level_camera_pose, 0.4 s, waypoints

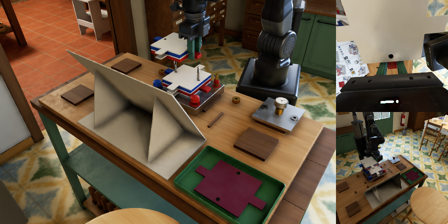R 65 442 871, 0 100 0, 64 0 77, 25. Base. Camera 645, -4 62 78, 100 6 0
R516610468500600500564500577025 B500500500

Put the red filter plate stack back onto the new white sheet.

R525616460500600500564500577000
